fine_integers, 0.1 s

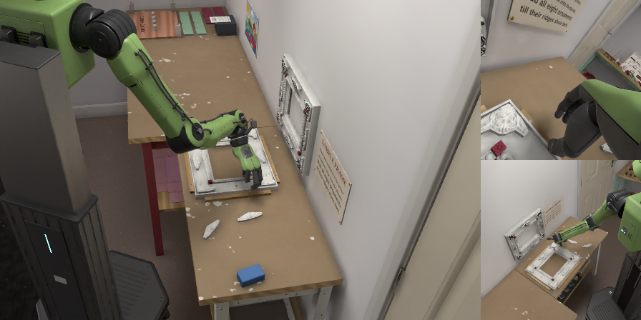R 280 -528 70, -5 -5 -100, -68 -73 7, 35, tips 15 21 124, 24 71 125, 6 71 125, -10 40 65. Base. Camera -885 -830 1171, 74 22 -64, 31 -95 3
28021,-52840,7003,28626,-11294,-381,3475,1536,2130,12439,2371,7090,12547,578,7120,12521,-986,4040,6533,0,0,0

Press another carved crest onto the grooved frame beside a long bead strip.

28044,-52872,7029,28597,-11284,-385,3758,1533,2039,12474,2371,7244,12545,628,7260,12551,-986,4049,6648,-15,4,2
